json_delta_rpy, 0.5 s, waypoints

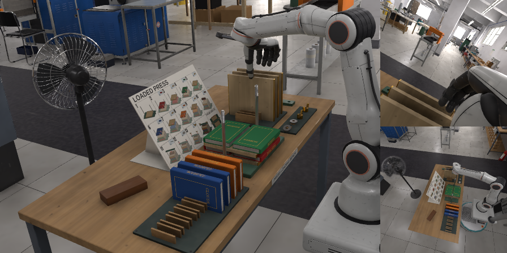R 594 -383 257, 15 -32 -93, 0 -95 33, 70, tips 21 12 177, 30 104 178, 6 102 178, -18 102 173, -39 113 155. Base. Camera -136 1120 762, 53 -74 -41, -83 -56 -8

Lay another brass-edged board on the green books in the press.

{"arm": {"position": {"x": 7.4, "y": -26.5, "z": -27.9}, "rotation": {"roll": -2.9, "pitch": 1.4, "yaw": 1.2}, "grip": 0.26, "thumb": {"thumb_x": 0.0, "thumb_y": 23.8, "thumb_z": 0.1}, "index": {"index_x": 0.0, "index_y": -12.5, "index_z": 0.0}, "middle": {"middle_x": 0.0, "middle_y": -11.3, "middle_z": 0.0}, "ring": {"ring_x": 0.0, "ring_y": -10.0, "ring_z": 0.0}, "little": {"little_x": -0.1, "little_y": -16.5, "little_z": 0.1}}, "base": {"forward": 0.9, "left": -0.2, "turn_left": 0.0}}
